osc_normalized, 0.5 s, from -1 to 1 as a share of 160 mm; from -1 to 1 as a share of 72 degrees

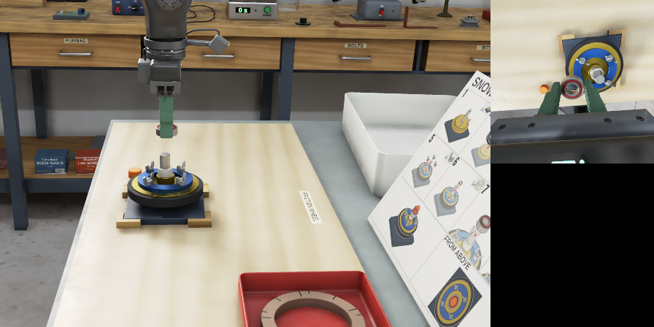R 531 48 142, 0 1 -100, 2 -100 -1, 36. Base. Camera 581 -1016 500, 7 93 -37, 100 -7 4

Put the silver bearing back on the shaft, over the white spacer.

[0.000, -0.260, -0.049, 0.000, 0.000, 0.000, 0.99, 0.000, 0.000, 0.000]
